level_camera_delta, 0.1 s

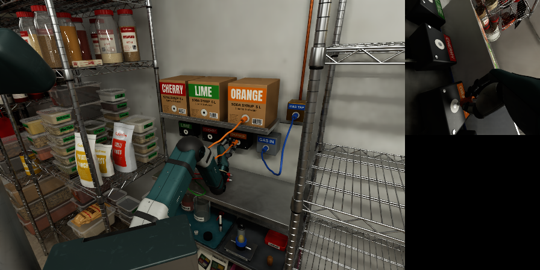R 136 466 1033, 73 -24 64, -44 -88 17, 12, tips 16 31 124, 24 55 125, 5 60 125. Base. Camera 1513, -2 37 93, 100 4 0

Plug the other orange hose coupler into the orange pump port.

R503503501500500500488t502523492i497488495m500489496 B500500500
